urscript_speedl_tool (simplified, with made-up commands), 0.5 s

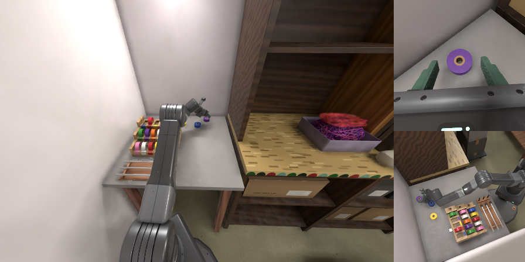R 70 558 957, 44 69 58, 80 1 -61, 72. Base. Camera 619, 0 60 80, 100 0 0

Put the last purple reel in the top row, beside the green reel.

speedl(in_tool([-0.001, 0.002, 0.011, 0.01, 0.03, -0.03]), a=5)
rq_move(87)
set_base([0.000, 0.000, 0.000])
